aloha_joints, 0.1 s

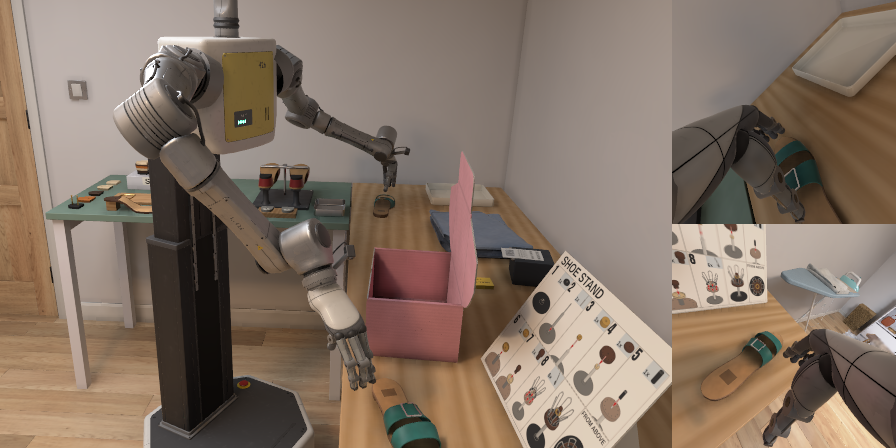R joints 64 68 -113 102 19 -46 134, 622 -394 111, 4 13 -99, 83 -56 -4, 104, tips 9 -10 133, 25 112 135, 7 113 135, -11 113 131. L joints -31 58 13 80 31 -66 92, 174 866 87, 0 -8 -100, 25 -97 8, 104, tips 9 10 133, 25 -112 135, 6 -113 135, -11 -113 131. Torso joints 885. Base. Camera 1014 -1222 693, -43 84 -33, 88 47 2
[-0.541, 1.013, 0.224, 1.393, 0.546, -1.147, 1.602, 1.00, 0.009, 0.010, 0.133, 0.025, -0.112, 0.135, 0.006, -0.113, 0.135, -0.011, -0.113, 0.131, 1.121, 1.184, -1.966, 1.781, 0.329, -0.803, 2.330, 1.00, 0.009, -0.010, 0.133, 0.025, 0.112, 0.135, 0.007, 0.113, 0.135, -0.011, 0.113, 0.131, 0.885, 0.000, 0.000, 0.000]

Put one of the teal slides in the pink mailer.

[-0.495, 1.012, 0.198, 1.307, 0.541, -1.140, 1.607, 1.00, 0.009, 0.010, 0.133, 0.025, -0.112, 0.135, 0.006, -0.113, 0.135, -0.011, -0.113, 0.131, 1.147, 1.082, -1.944, 1.617, 0.485, -0.789, 2.313, 1.00, 0.009, -0.010, 0.133, 0.025, 0.112, 0.135, 0.007, 0.113, 0.135, -0.011, 0.113, 0.131, 0.884, 0.000, 0.000, 0.000]
